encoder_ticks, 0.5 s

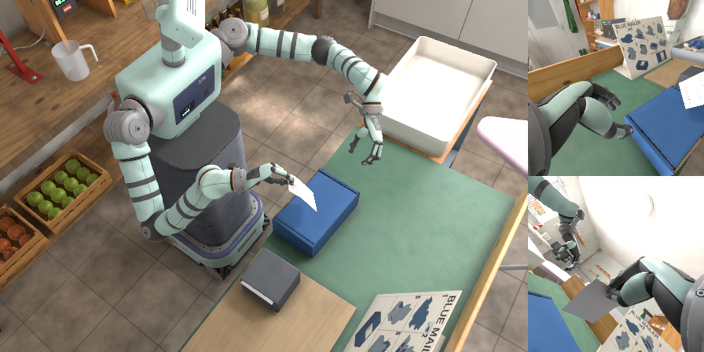R joints 38 30 -7 127 48 -53 22, 555 -104 213, 71 45 -54, 41 36 84, 0, tips 12 34 103, 18 40 105, 3 44 104. L joints 80 49 -41 74 111 -74 54, 653 99 175, -19 -59 -79, -96 26 4, 40, tips 13 -13 105, 18 -65 105, 3 -65 105. Torso joints 189. Base. Camera 946 -635 1175, -39 43 -82, 80 60 -6
2476,2390,1969,3492,2595,1442,2294,0,12,34,103,18,40,105,3,44,104,2955,2600,1585,2892,3315,1210,2663,40,13,-13,105,18,-65,105,3,-65,105,189,0,0,2048

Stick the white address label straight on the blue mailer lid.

2461,2129,1892,3473,2111,1389,2403,0,19,49,96,16,28,99,4,38,100,2954,2601,1586,2895,3311,1214,2664,40,13,-14,105,18,-66,105,4,-65,105,189,0,0,2048
